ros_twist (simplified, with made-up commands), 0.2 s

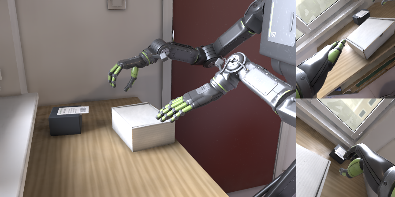R 622 -191 158, 40 11 -91, 88 24 41, 38, tips 15 21 124, 21 73 125, 4 75 125, -13 75 122, -28 76 109. L 406 82 112, 10 -15 -98, -100 -3 -9, 30, tips 56 -104 74, 26 -144 97, 5 -153 102, -18 -145 98, -39 -123 85. Base. Camera 614 893 458, -9 -95 -31, -100 9 -1

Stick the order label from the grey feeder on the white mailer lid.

right_twist: {linear: {x: 0.208, y: 0.055, z: -0.014}, angular: {x: 0.09, y: -0.33, z: -0.48}}
right_gripper: {position: 0.033}
right_thumb: {thumb_x: 0.000, thumb_y: -0.003, thumb_z: 0.000}
right_index: {index_x: 0.000, index_y: 0.001, index_z: 0.000}
right_middle: {middle_x: -0.003, middle_y: -0.008, middle_z: 0.000}
right_ring: {ring_x: 0.000, ring_y: -0.005, ring_z: 0.000}
right_little: {little_x: -0.001, little_y: -0.016, little_z: 0.002}
left_twist: {linear: {x: 0.000, y: 0.000, z: 0.000}, angular: {x: 0.00, y: 0.00, z: 0.00}}
left_gripper: {position: 0.030}
left_thumb: {thumb_x: 0.000, thumb_y: 0.000, thumb_z: 0.000}
left_index: {index_x: 0.000, index_y: 0.000, index_z: 0.000}
left_middle: {middle_x: 0.000, middle_y: 0.000, middle_z: 0.000}
left_ring: {ring_x: 0.000, ring_y: 0.000, ring_z: 0.000}
left_little: {little_x: 0.000, little_y: 0.000, little_z: 0.000}
cmd_vel: {linear: {x: 0.000, y: 0.000}, angular: {z: 0.00}}
